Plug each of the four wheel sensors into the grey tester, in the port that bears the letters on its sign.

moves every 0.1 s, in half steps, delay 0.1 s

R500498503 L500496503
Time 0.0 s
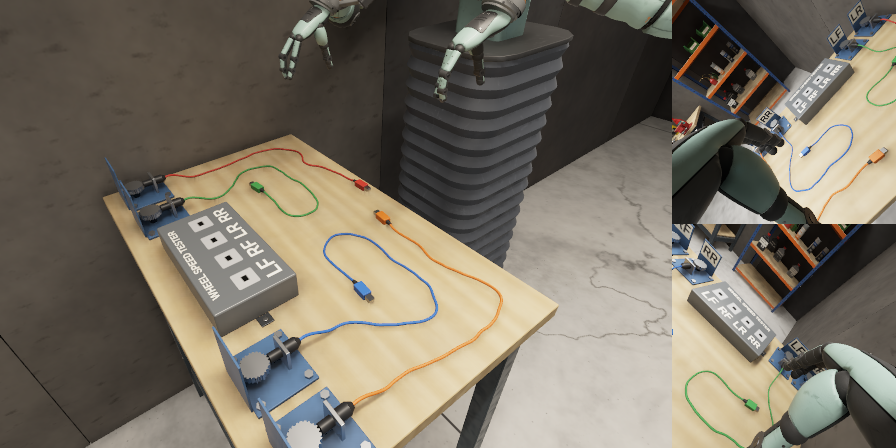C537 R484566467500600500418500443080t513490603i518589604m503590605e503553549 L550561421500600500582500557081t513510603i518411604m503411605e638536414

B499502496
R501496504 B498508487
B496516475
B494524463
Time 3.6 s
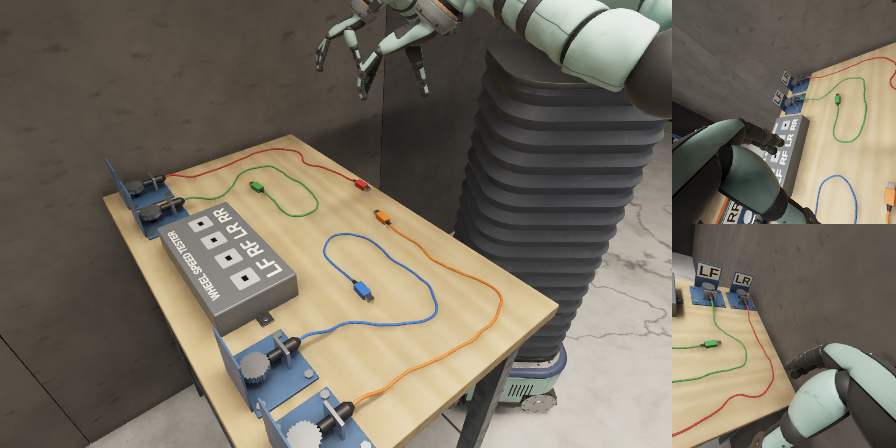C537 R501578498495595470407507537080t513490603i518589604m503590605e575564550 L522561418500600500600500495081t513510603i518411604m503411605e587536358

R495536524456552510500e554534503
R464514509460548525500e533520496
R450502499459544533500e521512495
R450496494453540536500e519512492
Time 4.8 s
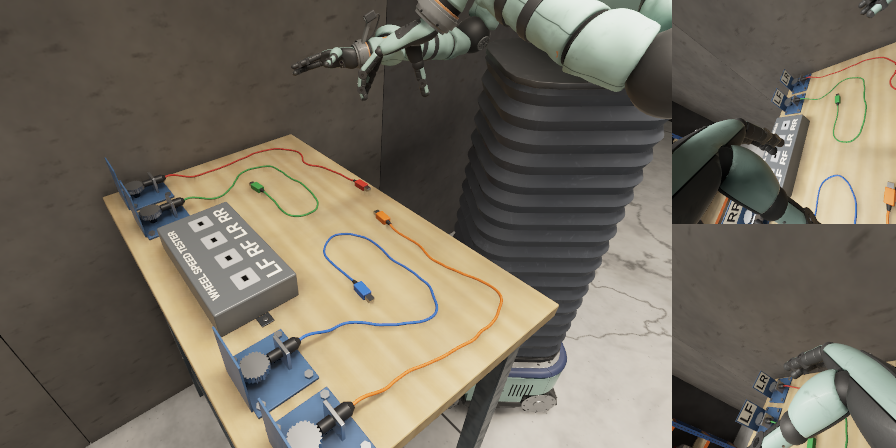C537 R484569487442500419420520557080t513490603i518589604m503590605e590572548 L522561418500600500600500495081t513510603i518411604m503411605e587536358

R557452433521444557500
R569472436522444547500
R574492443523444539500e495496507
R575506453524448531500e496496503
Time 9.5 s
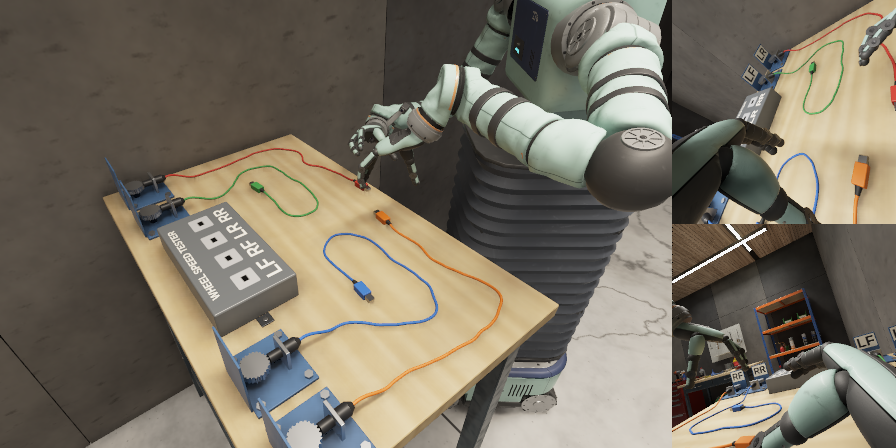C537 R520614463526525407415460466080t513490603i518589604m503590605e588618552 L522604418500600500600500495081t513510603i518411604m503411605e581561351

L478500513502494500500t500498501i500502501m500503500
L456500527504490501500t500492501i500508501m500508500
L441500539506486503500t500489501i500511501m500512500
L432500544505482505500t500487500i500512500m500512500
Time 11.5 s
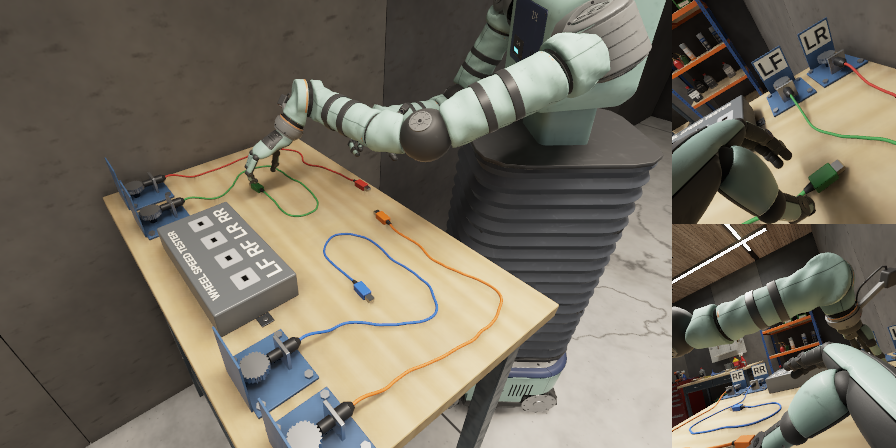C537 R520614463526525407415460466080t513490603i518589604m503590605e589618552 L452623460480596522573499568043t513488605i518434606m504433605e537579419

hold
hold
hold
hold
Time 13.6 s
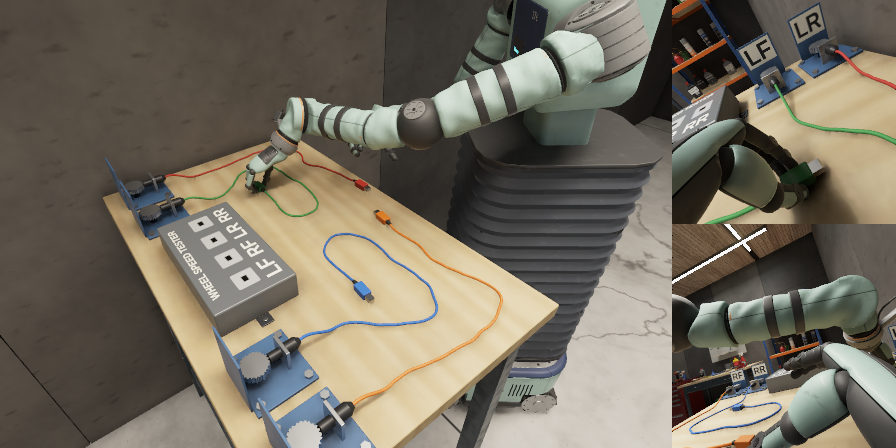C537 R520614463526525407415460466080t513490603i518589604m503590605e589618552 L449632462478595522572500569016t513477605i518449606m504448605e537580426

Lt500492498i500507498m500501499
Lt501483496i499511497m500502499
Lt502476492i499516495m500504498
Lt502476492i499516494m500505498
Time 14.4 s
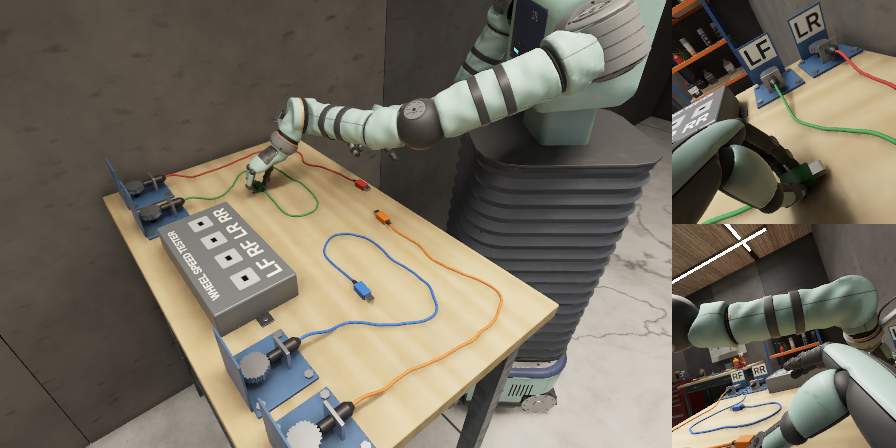C537 R520614463526525407415460466080t513490603i518589604m503590605e589618552 L449632462478595522572500569013t512475605i517451606m504449605e537580427

Rt500502501i500498501m500497500 L502494498498502500500
Rt500508501i500492501m500492500 L504476497492506501500
Rt500511501i500489501m500488500 L505458495484512502500e494484481
Rt500512500i500488500m500488500 L507452489477518503500
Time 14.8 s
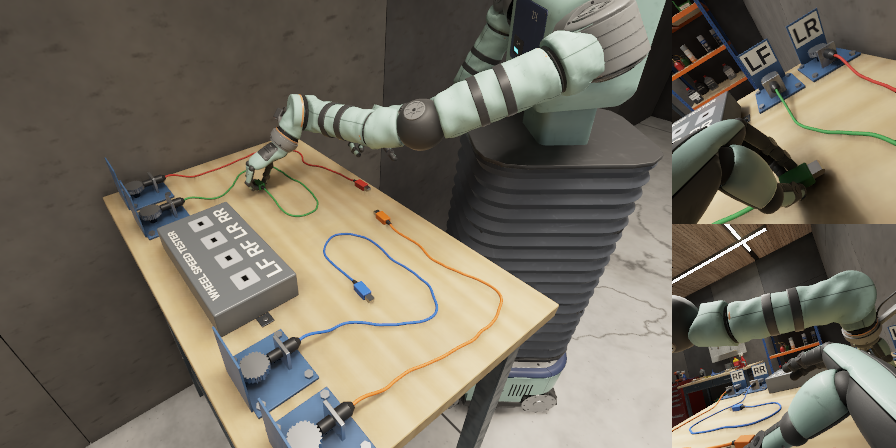C537 R520614463526525407415460466073t513496605i518581606m503583605e589618552 L450628462479596517575505565013t512475604i517450606m503448605e536578424

Rt500512500i500489500m500488500 L510452483473522505500
Rt500512500i500489500m500488500 L511456477471522504500
Rt500513500i500488500m500488500 L512458471471522504500
Rt500508500i500492500 L515460466471522504500
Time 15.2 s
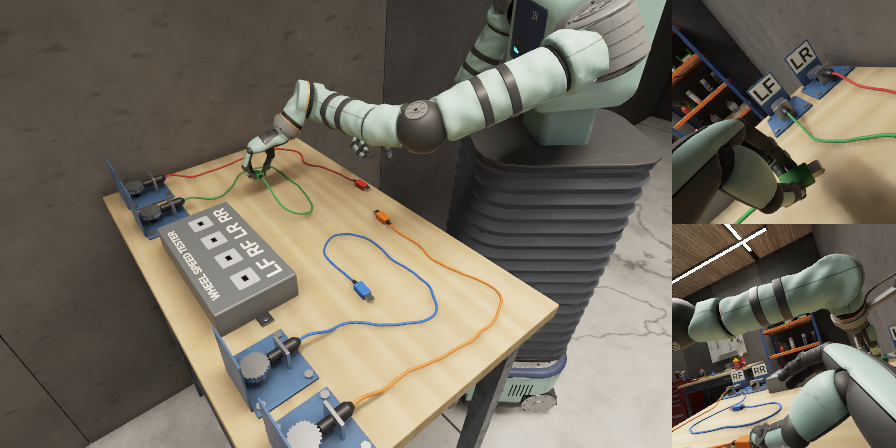C537 R520614463526525407415460466045t513510605i518568606m504568605e589618552 L451618456477597500585521549013t512475604i517450606m503448605e536577415

Rt501512498i500493499m500497499 L517464460471520504500
Rt500499500i500498500m500498500 L518468456471520502500
R500496500502500502500t500503500i500497500m500497500 L518468454471522502500
R487494494513500508500t501514497i500489498m500493499 L519470450471522504500e508480441
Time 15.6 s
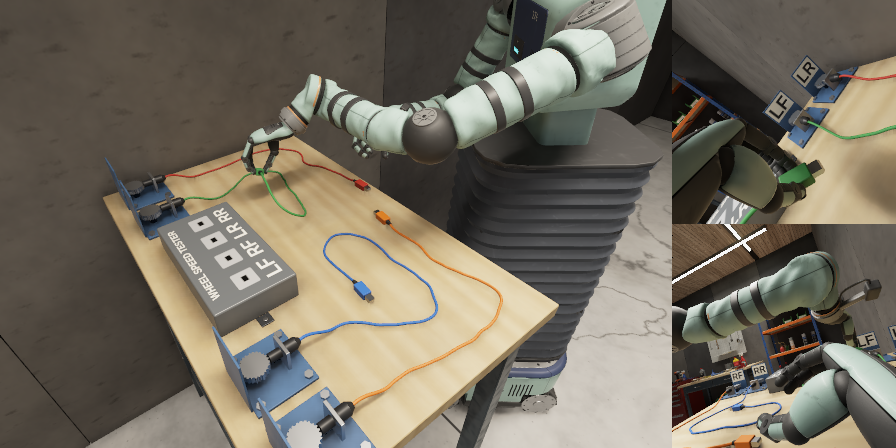C537 R520614463525525407415459466034t513516604i518562605m504563605e588618552 L455611446472594482591532528013t512475604i517450606m503448605e537575403

R473494490524502515500t500501500i500498500m500498500 L519474446471522504500
R467494490528502520500t500509499i500494499m500496500 L519476444471520502500t504478491
R465492489530502520500t499494502i500505501m500501501 L520478442471520502500
R465492487530502520500 L520480440471522504500
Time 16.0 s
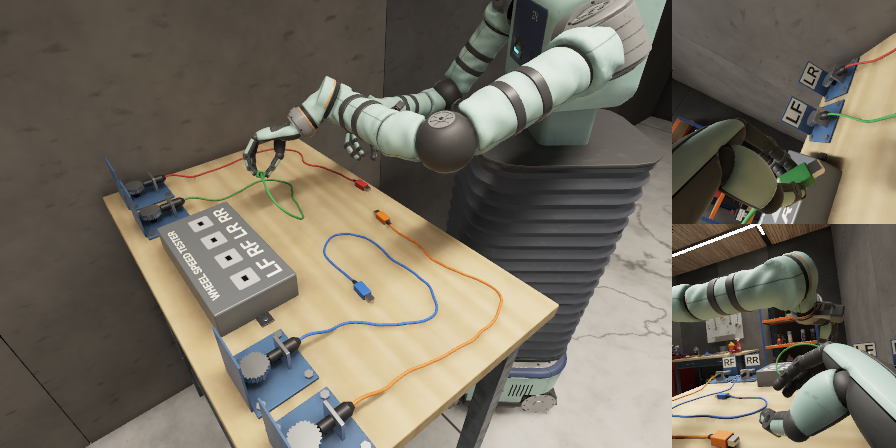C537 R512614461520547414420456458021t513524604i518556605m504559605e578613554 L458606433465588467592538505013t512475604i517450606m503449605e541571389

R465490487529502522500 L518482438471522504500
R467492490529502522500t500497500 L518486436471520504500e526466443
R467492490530502520500 L518486436471520504500
R467492488530502520500 L516488436471522502500
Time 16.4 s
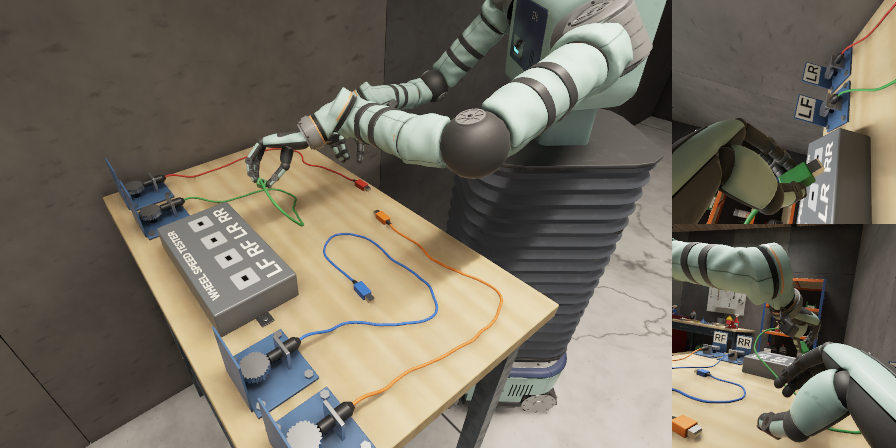C537 R505614459511565425426454450029t513519605i518560605m504560605e570608554 L461603420457579456590540484013t513474604i517450606m503449605e546566378

R465492487530502520500 L514490435471522502500
R467492488530502520500 L514492437471522504500
R467492490530502520500 L512496439471520504500
R467492490530502520500 L510498439471520504500
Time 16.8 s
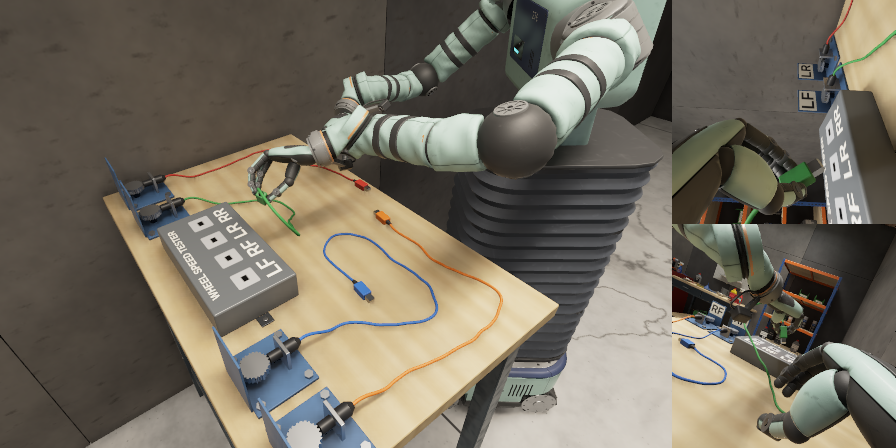C537 R496613456499581442433456440029t513518604i518560605m504560605e561602550 L464602405446567448584536460013t513474604i517450606m503449605e554559367

R467494488530500520500 L508498441473522503500e530470472
R467494488530500520500e465462475 L505500444473522503500e527474477
R469494488529502522500e464456479 L503502446471520504500e525484481
R469494490529502522500e469462474 L501506450471520504500e520490484
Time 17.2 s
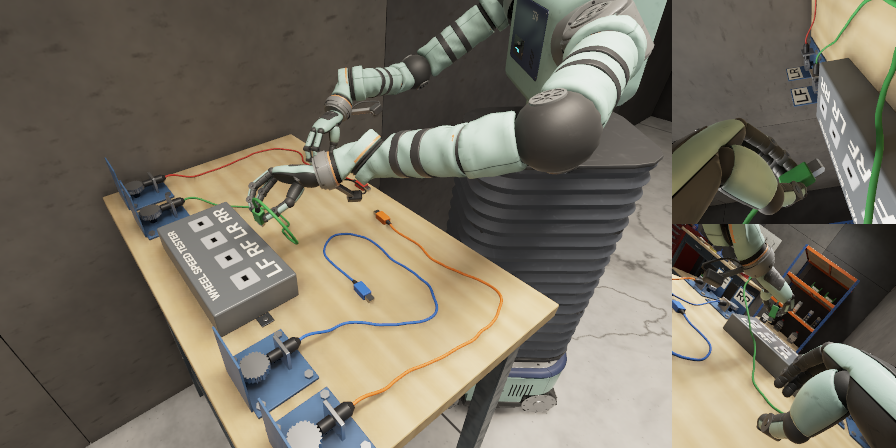C537 R487613453483592464439462430029t513518604i518560605m504560605e551592544 L465602390435551445573526437013t513474604i517450606m503449604e563552359

R467494490530502520500e474468466 L496508451471522504500
R467496488530502520500e479470461 L494510455471522504500
R469496488526502519500 L489510460473520505500
R483494494517500512500 L484512466483514504500
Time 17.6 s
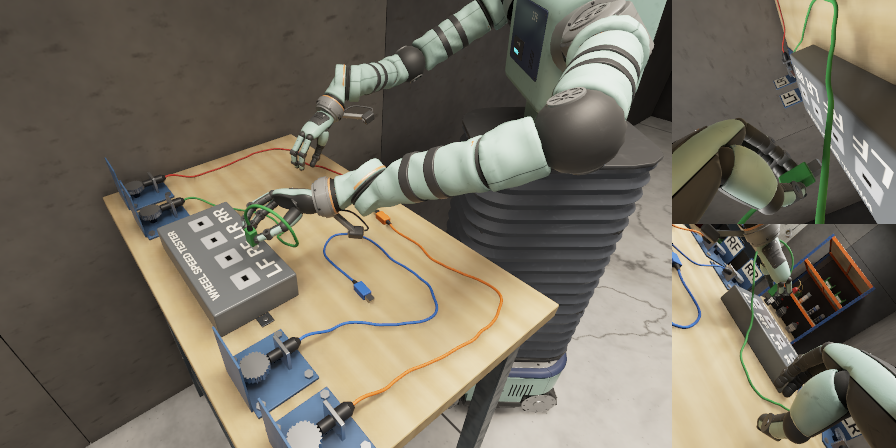C537 R478613451469594485444469423029t513518604i518560605m504560605e547585536 L462605380424537447561513422013t513474604i517450606m503449604e566552357

R498496502505500505500 L482514471492506501500
L486508482
L495502493
Lt502478492i500517493
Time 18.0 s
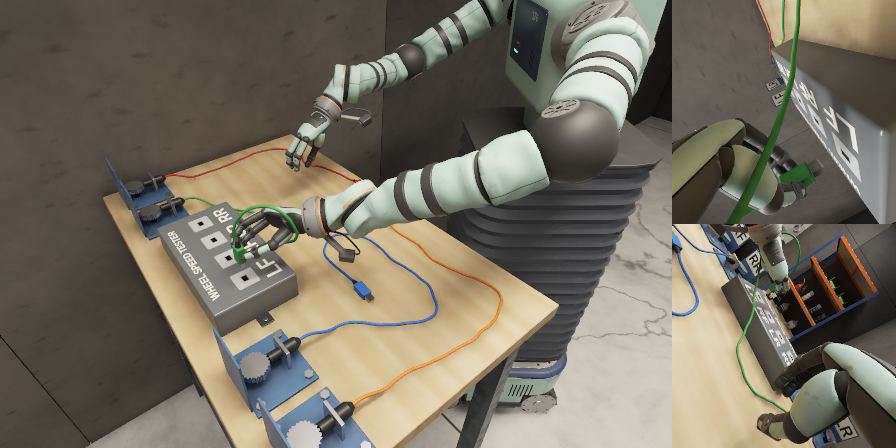C537 R478613451467594488444470422029t513518604i518560605m504560605e546585535 L459608375422535447559510420012t513474604i517450606m503449604e566555357

hold
hold
hold
hold
L501492506
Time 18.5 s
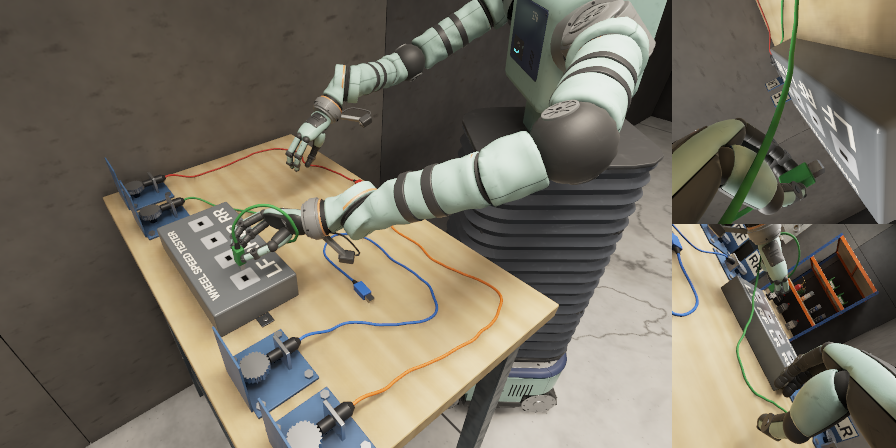C537 R478613451467594488444470422029t513518604i518560605m504560605e546585535 L459608375423535447559510420013t512475604i517450606m503449604e566555357

hold
L502494502
hold
hold
L504508501496506501500
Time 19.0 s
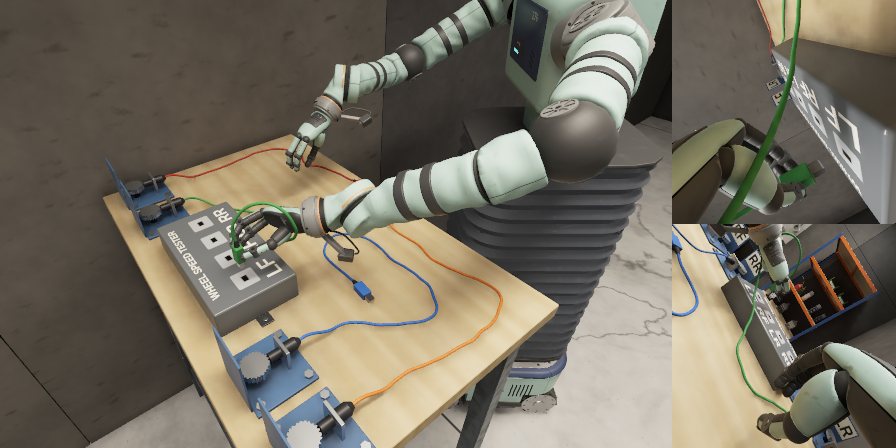C537 R478613451467594488444470422029t513518604i518560605m504560605e546585535 L459607375423535447559510420013t512475604i517450606m503449604e565555357

L506522499494508501500
L506522499496506501500
L504516501
L504512502
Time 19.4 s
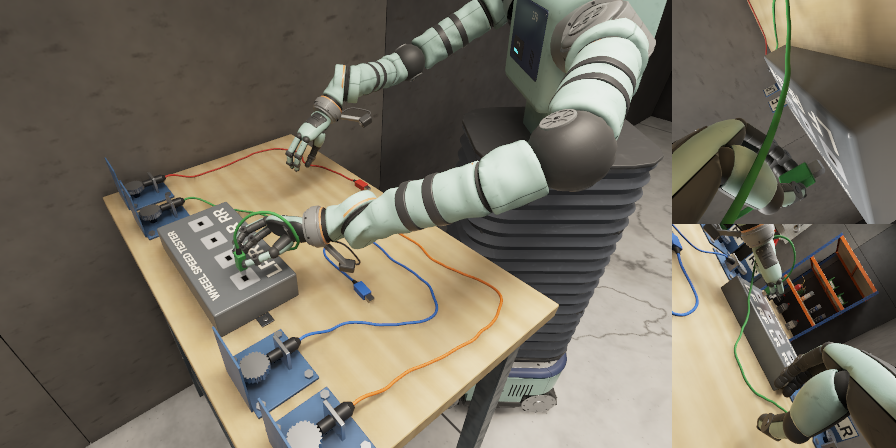C537 R478613451467594488444470422029t513518604i518560605m504560605e546585535 L459612374420533450555508417013t512475604i517450606m503449604e566559358

L502508502
L502510502
L502508502
L502504502
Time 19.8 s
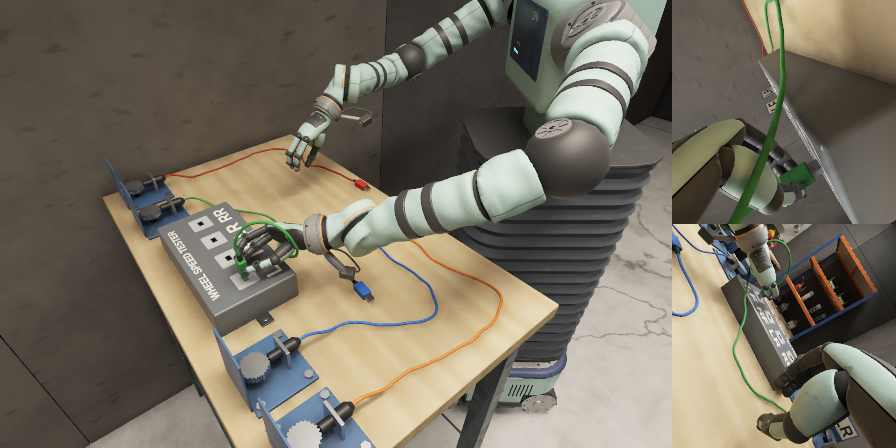C537 R478612451467593487444470423029t513518604i518560605m504560605e546585535 L459615375420532450555508417013t511475604i517450606m503448605e566561358

L502502500
hold
hold
L502500500
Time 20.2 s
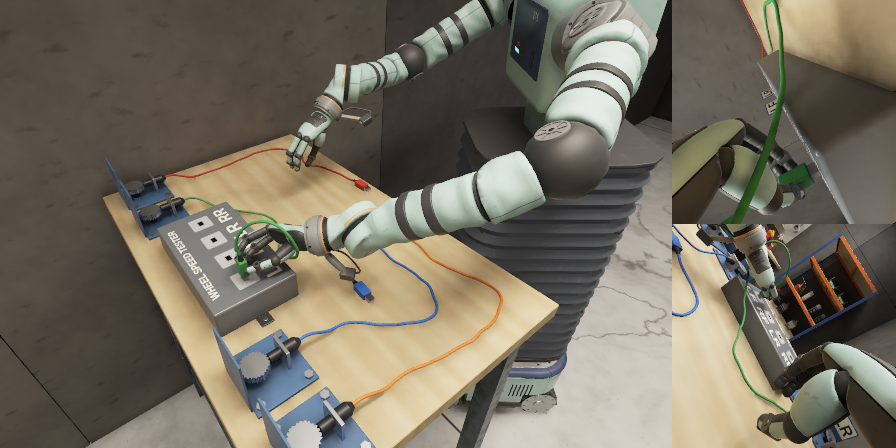C537 R478613451467593488444470423029t513518604i518560605m504560605e546585535 L459615375420532450555508417013t511474604i517450606m503448605e566562358

R502496500 Lt505473489i499520491m500508497
L502502498t507461478i499529484m501513494
L504502497t508457473i498532481m501515493
L506502497t508457472i496532481m501516492
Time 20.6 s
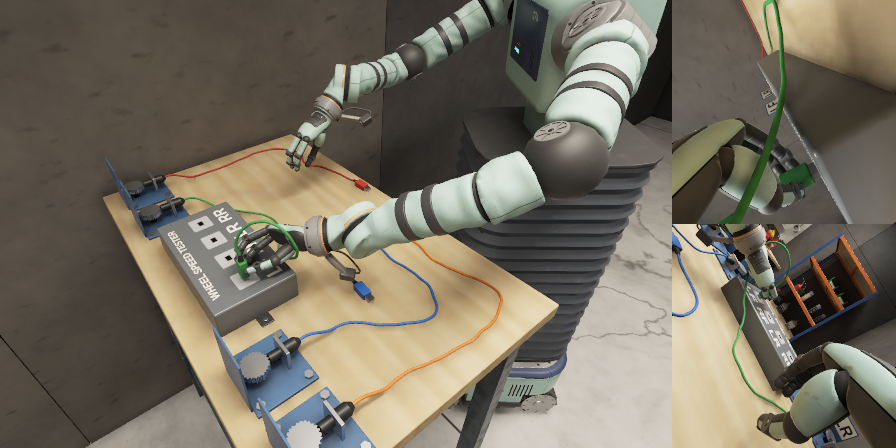C537 R478612451467594488444470423029t513518604i518560605m504560605e546585535 L459616375420532450555508417012t511473604i519450606m504448605e566562358

L507504495
L507506493t509457472i498533480
L507508491
L507512489e498500502
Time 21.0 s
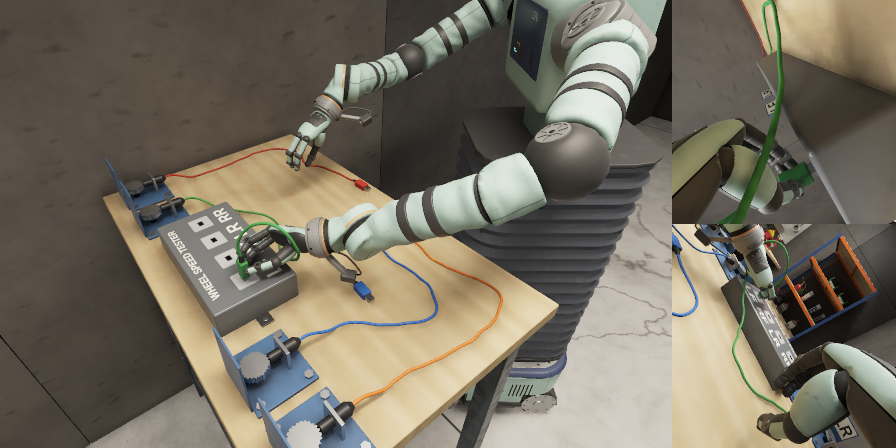C537 R478612451467593487444470423029t513518604i518560605m504560605e546585535 L460616374419532450555509417011t511472604i518449606m506448605e567563358

L508518485
L509522481
L511524479i498536479m498517492
L509526481
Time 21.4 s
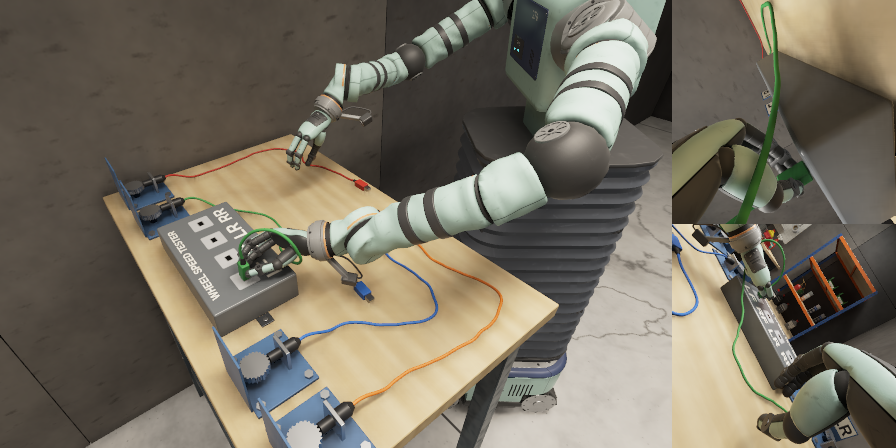C537 R478612452467593487444470423029t513518604i518560605m504560605e546585535 L460617374419531450555509417011t512471603i517447607m507447605e567563358

L506526485
L504526486499498494500
L504524486
L504522488
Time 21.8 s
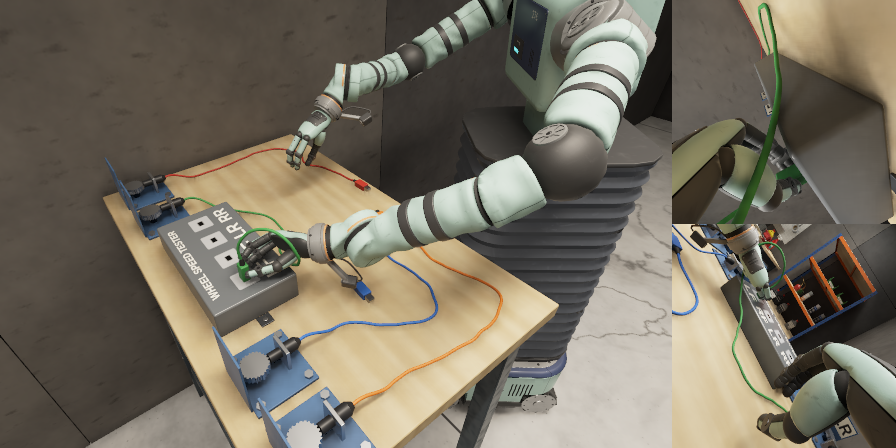C537 R478612452467593487444470423029t513518604i518560605m504560605e546585535 L460618374419531450555509417011t510469603i518447607m509445606e566564359

L504522488
L504522488
hold
hold
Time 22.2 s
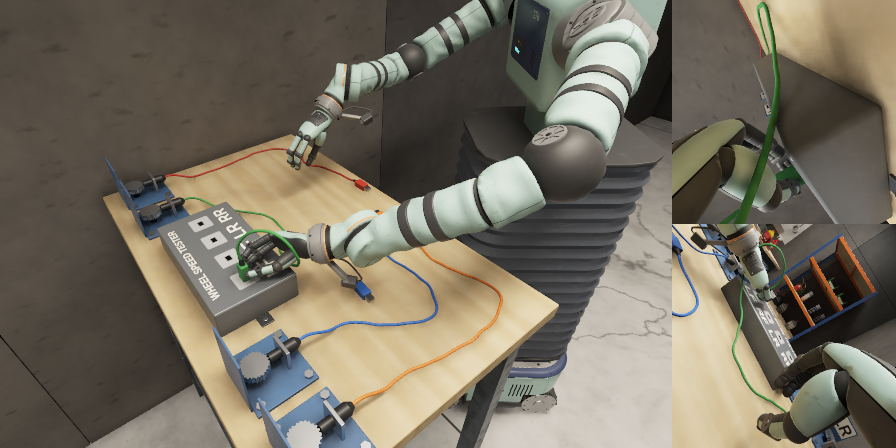C537 R478612452467593487444470423029t513518604i518560605m504560605e546585535 L460618374419531450555509417011t509469603i518447607m509445606e566564359

Rt500495500i500505500m500506500 L503506494t509463477i498534482m496518492
Rt500494500i500506500 L502494498t506480491i499519491m496511495
L502492498t503503500i500500498m497500499
R504494503500502498500 L504492499t502512501i500492498m498494499
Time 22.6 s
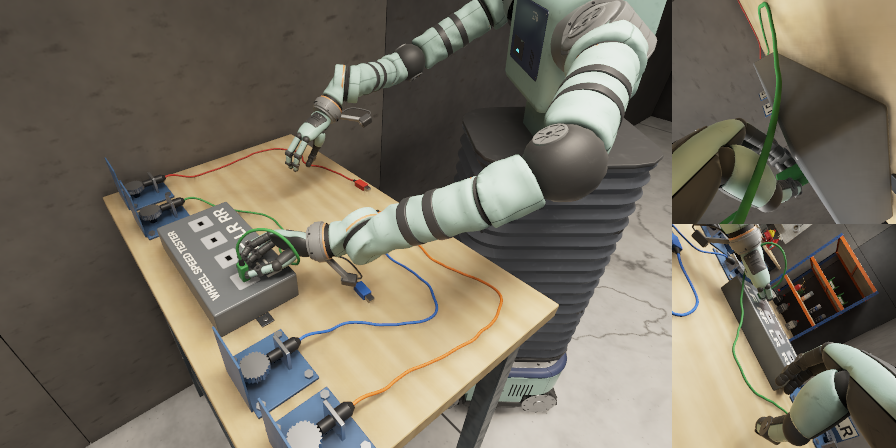C537 R477613451467594488444470422039t513513605i518566605m503566605e546585535 L460618374420533450555508417013t510471603i518446606m506445606e566562358

R516488520495512493500m500501500 Lt503513501i500492499m499493500
R523484537492522487500 Lt502512501i500493499m498494500
R525482544490526485500e508510531 L505494505t501504500i500497500m498497500
R525484542488526482500e502502534 L505492507i500500501m499500500
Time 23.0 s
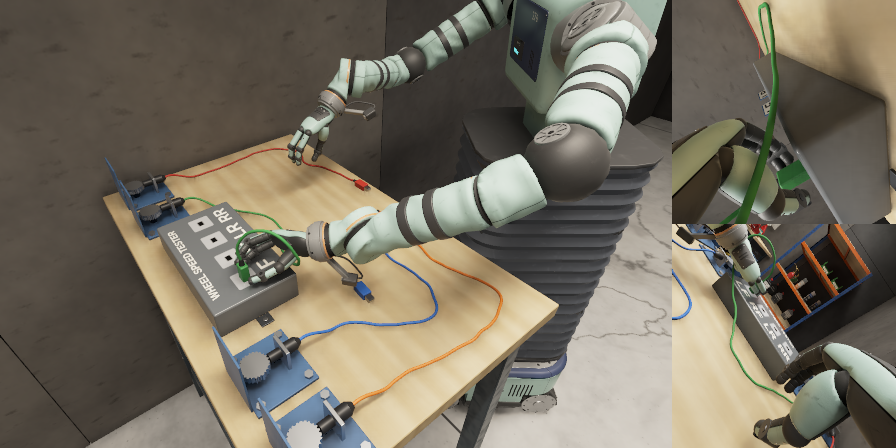C537 R481610457473595487432471433041t513512604i518566605m503566605e548588540 L460617373420533450555508417033t513483604i518438605m504438605e566562358

R523488539490526483500e507508527 L510480513i500501500
R521492539490528483500e512516518 L519466523
R520492535490528483500 L531456538
R520494533490526483500 L543456554
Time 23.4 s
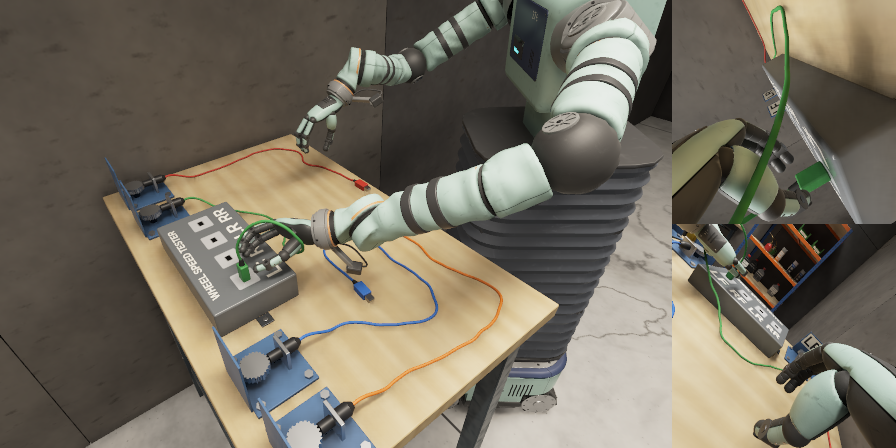C537 R486608465483597483416477451041t513512604i518566605m503566605e551591545 L464611379420533449556508417031t513482604i518439605m504439605e568556356

R520498533490526483500 L556460566
R518500533490528483500 L563468571502500500500
R514502528490528483500 L558476562509496495500
R515506526490526483500 L552486549518492488500
